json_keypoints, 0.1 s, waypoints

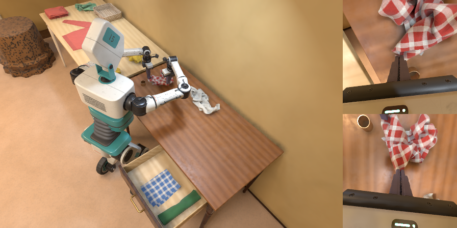R 566 -130 869, 9 19 -98, 87 -49 -1, 2. L 589 77 814, -1 -4 -100, -54 -84 4, 2. Base. Camera -629 -813 2118, 57 30 -77, 50 -86 3
{"right": {"points": [554.8, -152.6, 986.6, 556.5, -124.6, 869.4, 575.5, -135.2, 869.2]}, "left": {"points": [589.6, 81.6, 933.8, 582.8, 67.5, 814.3, 594.9, 86.2, 813.5]}, "base": [0.0, 0.0, 0.000]}

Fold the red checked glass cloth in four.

{"right": {"points": [553.6, -155.1, 1007.0, 558.4, -128.5, 889.6, 576.4, -137.2, 890.1]}, "left": {"points": [595.8, 86.3, 973.7, 586.4, 67.0, 855.0, 604.4, 84.1, 853.4]}, "base": [0.0, 0.0, 0.001]}
